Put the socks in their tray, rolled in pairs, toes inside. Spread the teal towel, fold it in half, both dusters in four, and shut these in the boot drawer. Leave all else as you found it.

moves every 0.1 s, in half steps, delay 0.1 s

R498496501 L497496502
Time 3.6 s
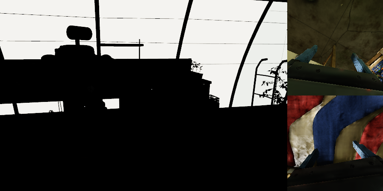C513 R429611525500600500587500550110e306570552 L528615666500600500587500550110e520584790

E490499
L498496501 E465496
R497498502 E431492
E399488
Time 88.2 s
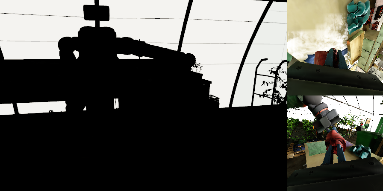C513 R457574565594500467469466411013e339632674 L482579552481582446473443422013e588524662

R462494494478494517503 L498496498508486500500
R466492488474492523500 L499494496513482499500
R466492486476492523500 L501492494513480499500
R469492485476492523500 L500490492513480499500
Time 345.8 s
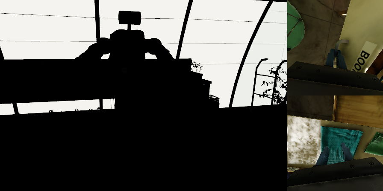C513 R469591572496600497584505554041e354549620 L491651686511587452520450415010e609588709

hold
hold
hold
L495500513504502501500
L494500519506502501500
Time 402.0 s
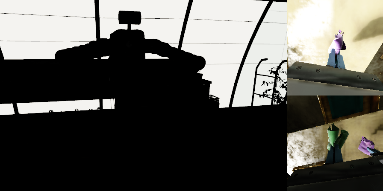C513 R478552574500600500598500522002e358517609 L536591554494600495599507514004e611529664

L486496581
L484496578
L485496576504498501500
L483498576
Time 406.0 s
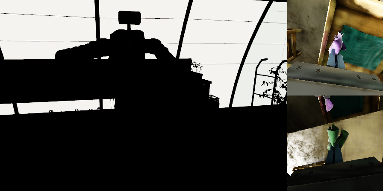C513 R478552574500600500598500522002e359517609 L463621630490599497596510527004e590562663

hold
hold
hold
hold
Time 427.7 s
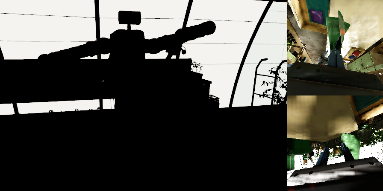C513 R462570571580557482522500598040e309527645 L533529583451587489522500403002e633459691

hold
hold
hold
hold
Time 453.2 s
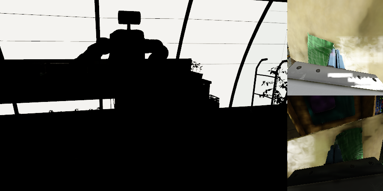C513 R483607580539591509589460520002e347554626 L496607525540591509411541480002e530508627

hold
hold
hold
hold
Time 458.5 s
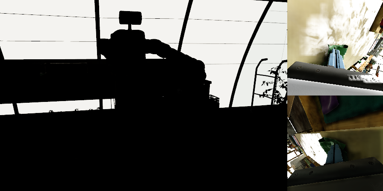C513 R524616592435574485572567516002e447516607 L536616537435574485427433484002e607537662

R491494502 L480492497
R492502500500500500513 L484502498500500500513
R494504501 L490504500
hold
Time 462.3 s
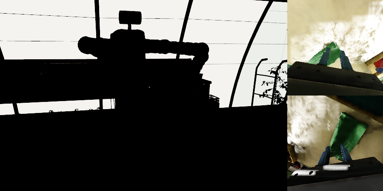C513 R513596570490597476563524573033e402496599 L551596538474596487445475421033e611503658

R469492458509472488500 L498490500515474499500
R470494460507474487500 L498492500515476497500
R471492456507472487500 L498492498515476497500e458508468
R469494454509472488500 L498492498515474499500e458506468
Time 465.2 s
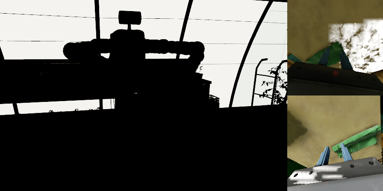C513 R495594541520598498509500600036e376506603 L549599540487599505445497417033e600501650

R491496488500492500500 L489518512495532495500
R489496487500490500500 L491522514497532495497
R489496485500490500500 L491522514497532497497
R489496485498492500500 L493524515495532497500
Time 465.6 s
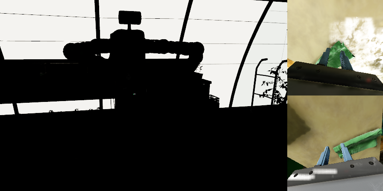C513 R492594538520598500502500600036e376507603 L547604542491599505427496432033e599502650

R489498485498492500500 L491526514495532495500e476528486
R488496483500490500500 L489526514495532495500e474522486
R486496480500488500500 L486528515495534497500
R486496480500484500500 L486534515494534499500
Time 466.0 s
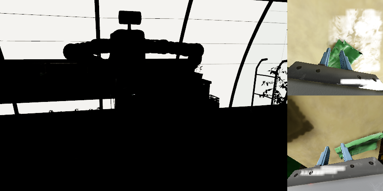C513 R490594533521598501495500600036e376507603 L544610545495600503411497454030e599505650

R486498480500482500500 L486538515494534499500
R489496485500482500500 L489536512492532498500
L494530509494520501500
R498496502500496500500 L499522506e480530489
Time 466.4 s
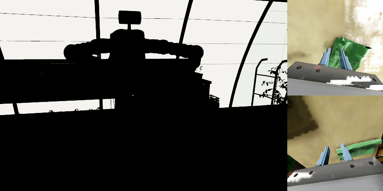C513 R487594529521598504483500599036e377509603 L542618547496600500403496475030e599509650

R500496502e526506496 L500514502e474522486
L500510502500500500500e474524486
hold
hold
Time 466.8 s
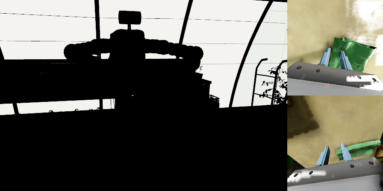C513 R487594529521598504482500598036e377508602 L542622547496600499403496478030e598511650

hold
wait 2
L498498502500500500495
L496498501500500502490
L493498503
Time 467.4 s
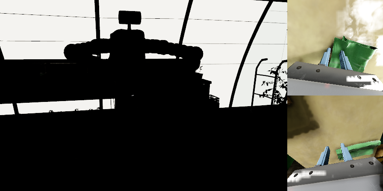C513 R487594529521598504482500598036e377508602 L541622547495600499403495478020e598511650

L495500503500500502494
L494498501499500504500
L496500501499500504493
L494500501499500506493
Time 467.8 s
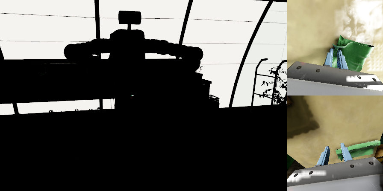C513 R487594529521598504482500598036e377508602 L540622547493600499403492478005e598512650

L494500501499500506495
hold
L498500502500500502500
hold
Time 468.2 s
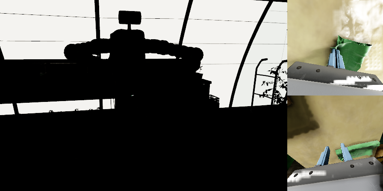C513 R487594529521598504482500598036e377508602 L539622547490599498403490478002e599513650

hold
L495490503
L493478503500500498500
L494472501501500496500
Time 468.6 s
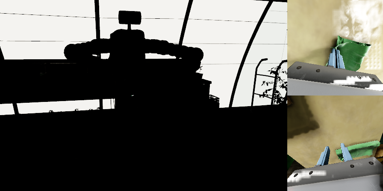C513 R487594529521598504482500598036e377508602 L538621547490599498403490478002e599512650

L494468501499500496500
L494470501501500496500
L494472501501500496500
L496482501e473502482
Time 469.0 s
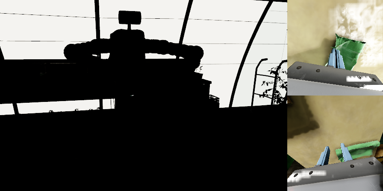C513 R487594529521598504482500598036e377508602 L537616546492600499403492478002e599509650

L500492502e477508484
hold
hold
hold
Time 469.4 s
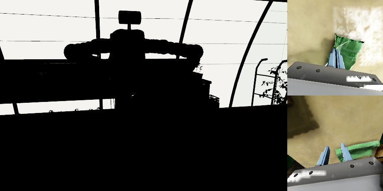C513 R487594529521598504482500598036e377508602 L537615546493600499403493478002e598507649

L494486501
L487476501500500502500
L484472500499500504500
L482476498
L481478496500500502500
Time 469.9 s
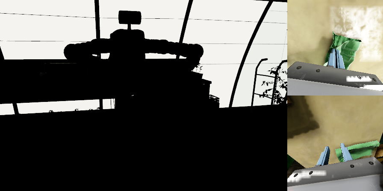C513 R487594529521598504482500598036e377508602 L534611546491600498403491478002e598506649

L478480497499500504500
L472480496499500506500
L466482494498500508500
L466484494498500510500e474516486
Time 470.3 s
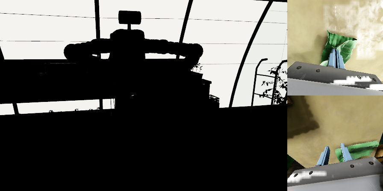C513 R487594529521598504482500598036e377508602 L529607544488599498403488478002e597506648

L474490498497500512500
L490492500494500515500
L507500504493500521500
L523508507494498525500
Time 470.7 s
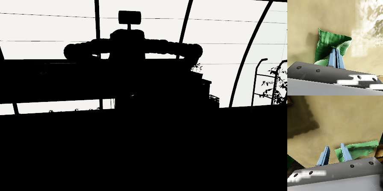C513 R487594529521598504482500598036e377508602 L525606543481598496404481479002e597506649

L533514510494498525500
L533514510494500525500
L531514509494500525500
L523516509495500521500
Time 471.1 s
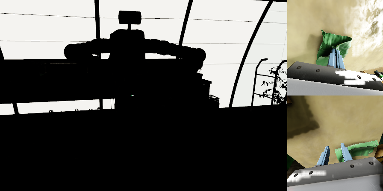C513 R487594529521598504482500598036e377508602 L531609545461592491410461480002e609518659

L517516506496500518500e501548513
L513518505496500516500e494544507
L513518505496500516500
L513520505496500516500
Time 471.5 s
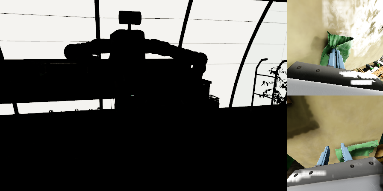C513 R487594529521598504482500598036e377508602 L534613546451587489416450481002e611523662

L509520504494500515500
L505512503
L502502502499500504500
hold
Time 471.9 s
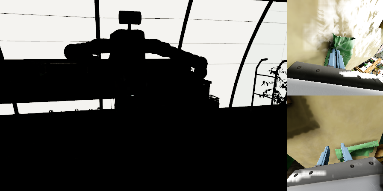C513 R487594529520598504482500598036e377508602 L537617546443581487421441482002e613531666

hold
hold
hold
L497494503
hold
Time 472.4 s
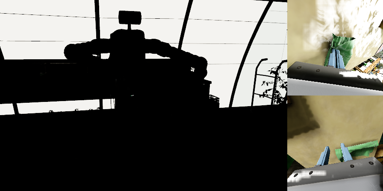C513 R487594529521598504482500598036e377508602 L537617546443581487421441482002e613531666

hold
hold
R513498534491508504500
R528498564484518507497
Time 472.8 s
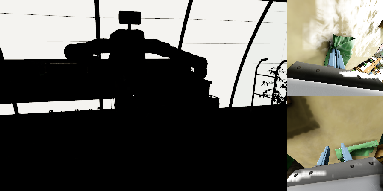C513 R487594529520598503483500598036e377508602 L537617546443581487421441482002e613531666

R537496578482522506500
R537496578482522506500e517484496
R540498577482522506500e530482493
R543498573482522506497
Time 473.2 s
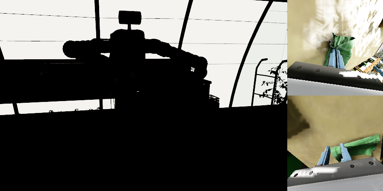C513 R495594545515598487498514599033e375503602 L537617546443581487421441482002e613531666

R545500574482522506500
R546496570482522506500
R549500573481524510500 L498496502
R555504574481526512497e599498488
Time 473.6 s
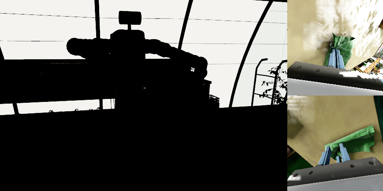C513 R507594562505595470515529595030e387498600 L537617546443581487421441482002e613531666

R559510575481526512500
R563516576480526514500
R563522576480526514500
R560524569478526514497
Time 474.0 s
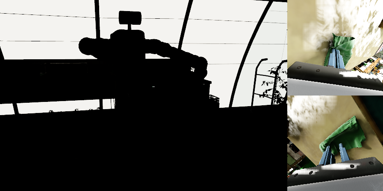C513 R518597576491591459527542586027e403498599 L537617546442581487421441482002e613531666

R553524557478526514500e626532512
R545524547479526512500e621528517
R537524535481520510500e600532519
R533530528486512509500
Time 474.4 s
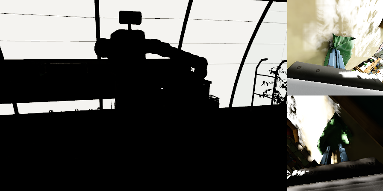C513 R531604588472581448538559571024e433503602 L537617546442581487421441482002e613531666

R526532520488508508500
R523534517486506507497
R517534514486506507500
R510530509486508507500
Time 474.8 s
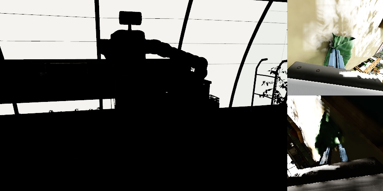C513 R536611591466574442538567564024e443508605 L537617546443581487421441482002e613531666

R503526505
R500522500
R493518494e513516507
R491514494e509514506
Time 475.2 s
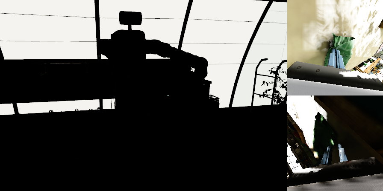C513 R537617591462570440538571559021e449514607 L537617546443581487421441482002e613531666

R493506496
hold
hold
hold
hold
